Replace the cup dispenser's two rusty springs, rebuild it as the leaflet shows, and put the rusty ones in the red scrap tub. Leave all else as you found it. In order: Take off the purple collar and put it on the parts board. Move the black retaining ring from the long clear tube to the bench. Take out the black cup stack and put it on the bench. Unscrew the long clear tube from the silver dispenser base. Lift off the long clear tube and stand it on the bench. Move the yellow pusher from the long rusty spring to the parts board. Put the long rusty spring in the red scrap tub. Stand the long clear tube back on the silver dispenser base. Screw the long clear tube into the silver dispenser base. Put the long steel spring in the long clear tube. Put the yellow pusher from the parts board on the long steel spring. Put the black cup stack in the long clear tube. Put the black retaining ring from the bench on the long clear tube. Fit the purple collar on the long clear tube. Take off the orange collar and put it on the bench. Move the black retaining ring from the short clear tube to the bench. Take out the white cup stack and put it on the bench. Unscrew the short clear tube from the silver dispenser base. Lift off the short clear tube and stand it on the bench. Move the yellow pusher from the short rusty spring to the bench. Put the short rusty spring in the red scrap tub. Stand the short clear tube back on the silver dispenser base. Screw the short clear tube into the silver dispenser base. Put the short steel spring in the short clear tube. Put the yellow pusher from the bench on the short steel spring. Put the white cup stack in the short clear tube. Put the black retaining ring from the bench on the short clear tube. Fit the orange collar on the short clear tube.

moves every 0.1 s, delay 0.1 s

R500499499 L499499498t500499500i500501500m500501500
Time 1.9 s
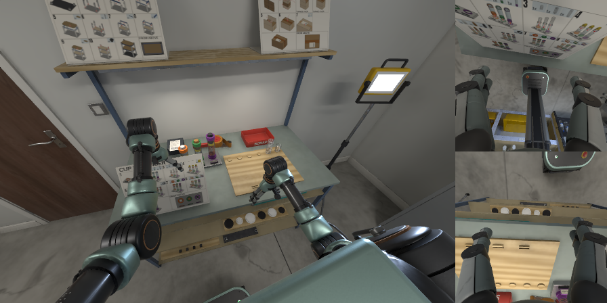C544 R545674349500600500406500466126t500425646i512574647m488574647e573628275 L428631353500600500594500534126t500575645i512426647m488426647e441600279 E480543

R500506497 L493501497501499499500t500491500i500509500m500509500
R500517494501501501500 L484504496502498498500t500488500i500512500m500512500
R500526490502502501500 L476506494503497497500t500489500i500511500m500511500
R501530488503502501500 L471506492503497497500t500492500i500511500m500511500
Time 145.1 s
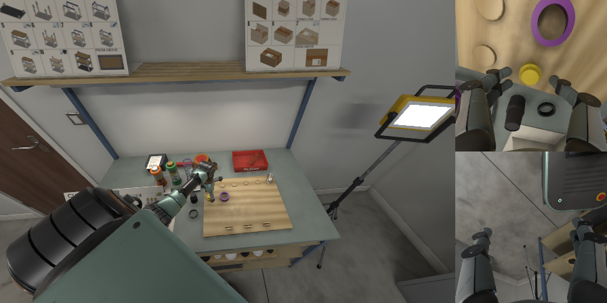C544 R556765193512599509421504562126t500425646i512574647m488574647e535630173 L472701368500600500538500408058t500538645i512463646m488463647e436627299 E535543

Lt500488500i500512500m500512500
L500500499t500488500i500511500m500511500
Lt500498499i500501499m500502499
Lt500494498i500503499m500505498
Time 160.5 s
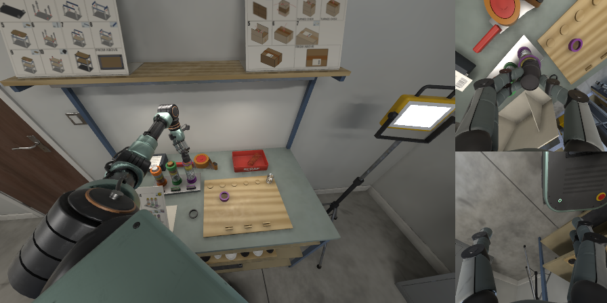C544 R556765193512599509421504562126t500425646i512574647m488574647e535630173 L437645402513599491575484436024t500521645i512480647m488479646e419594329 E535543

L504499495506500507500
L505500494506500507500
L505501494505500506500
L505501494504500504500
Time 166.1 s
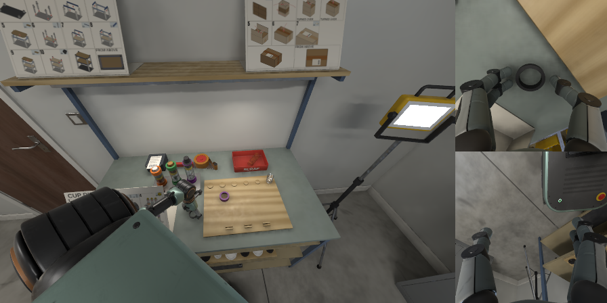C544 R556765193512599509421504562126t500425646i512574647m488574647e535630173 L450708345500600500576500435061t500540646i512462647m488462646e409622283 E535543

hold
hold
Lt500496500i500504500m500504500
Lt500488500i500512500m500512500
Lt500488500m500512500
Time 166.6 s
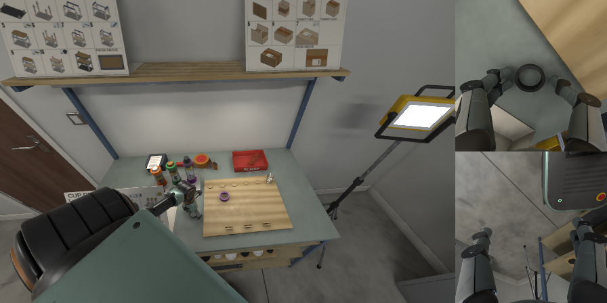C544 R556765193512599509421504562126t500425646i512574647m488574647e535630173 L450709345500600500576500435060t500539646i512462647m488462646e410622282 E535543

Lt500488500i500512500m500512500
Lt500497499i500502499m500502499
Lt500491497i500505498m500506498
Lt500486495i500509497m500510497
Lt500485496
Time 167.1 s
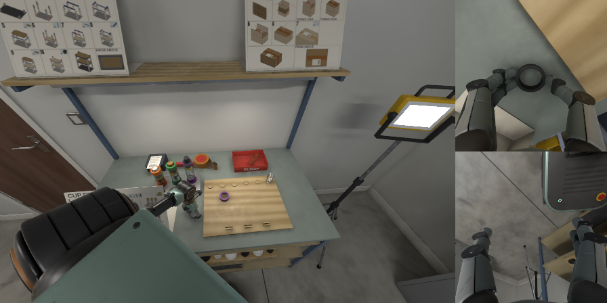C544 R556765193512599509421504562126t500425646i512574647m488574647e535630173 L449709345500600500576500435045t500531646i512470647m488470647e409622282 E535543

Lt500485496i500511497m500513497
hold
Li500511498
hold
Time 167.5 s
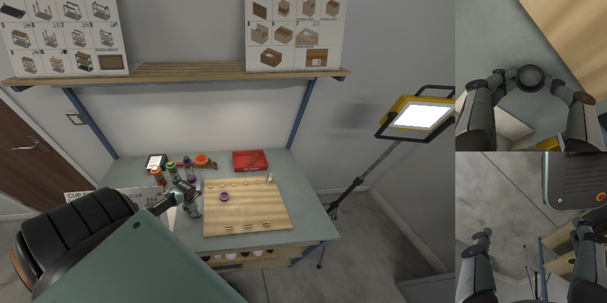C544 R556765193512599509421504562126t500425646i512574647m488574647e535630173 L450709345500600500576500435043t500530645i512471646m488470646e409622282 E535543

hold
L500492500
L500482501
L499471505499500500500
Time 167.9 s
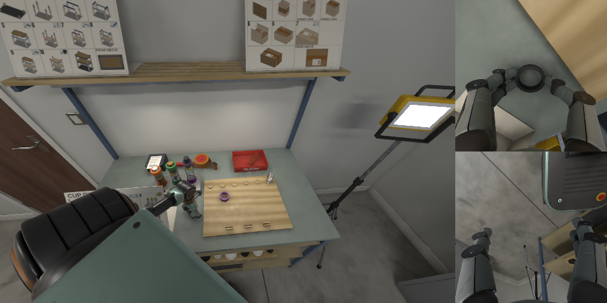C544 R556765193512599509421504562126t500425646i512574647m488574647e535630173 L449708345500600500576500435043t500530645i512470646m488470646e409622282 E535543

L498462511498500499500
L497455518498500498500
L497451523498500498500
L497451525497500498500
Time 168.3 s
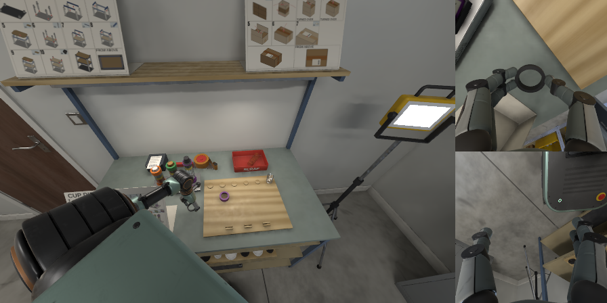C544 R556765193512599509421504562126t500425646i512574647m488574647e535630173 L449692350501600499576498435043t500530645i512470646m488470646e401614290 E535543

L496450527497500498500
L496453529498500498500
L495453531498500498500
L494455532498500498500
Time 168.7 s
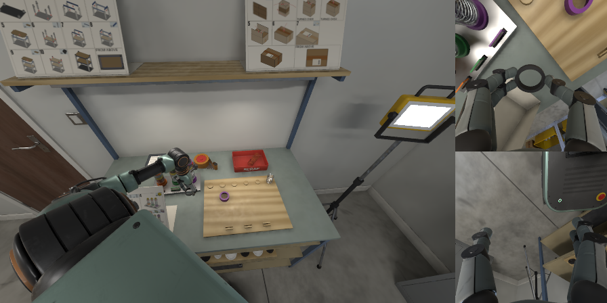C544 R556765193512599509421504562126t500425646i512574647m488574647e535630173 L447672361504600496576494435043t500530645i512470646m488470646e395599304 E535543

L494456535498500498500
L493459538
L493463540499500498500
L491468544
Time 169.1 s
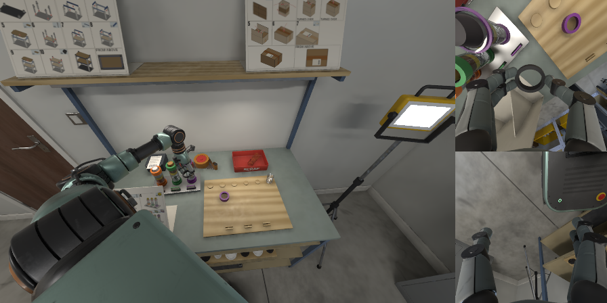C544 R556765193512599509421504562126t500425646i512574647m488574647e535630173 L445654376507599493576490435043t500530645i512470646m488470646e398593314 E535543

L490475545
L491488541501500500500
L493502533
L496511519502500501500
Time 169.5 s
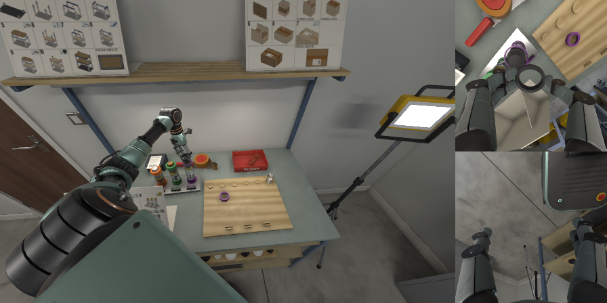C544 R556765193512599509421504562126t500425646i512574647m488574647e535630173 L441644395509599492575487436043t500530645i512470646m488470646e412596324 E535543

L498512506
L498508500
hold
hold
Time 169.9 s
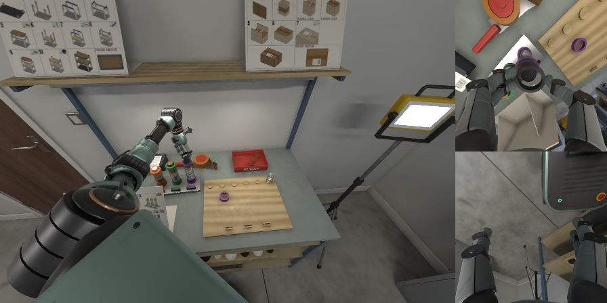C544 R556765193512599509421504562126t500425646i512574647m488574647e535630173 L439648400509599493575489435043t500530645i512470646m488470646e418597327 E535543

hold
L501504499500500501500
L500509498500500502500
L500512498
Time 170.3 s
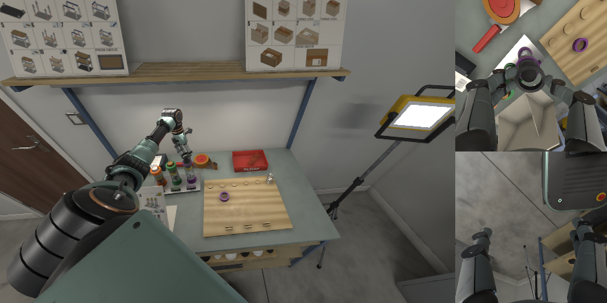C544 R556765193512599509421504562126t500425646i512574647m488574647e535630173 L439649401508599493575489435043t500530645i512470646m488470646e418597327 E535543

L500512498
L501510498
L501508498
L501505498
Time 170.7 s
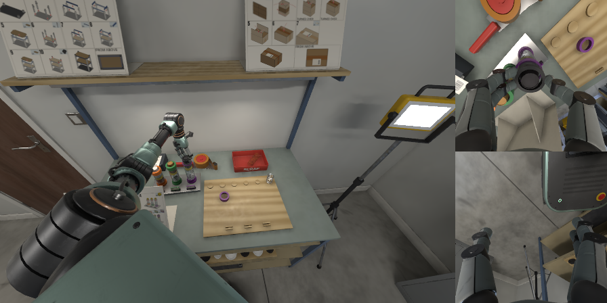C544 R556765193512599509421504562126t500425646i512574647m488574647e535630173 L439655400507600493576490435043t500530645i512471646m488470646e420599326 E535543

L500502498
L498500500
L497499501
hold
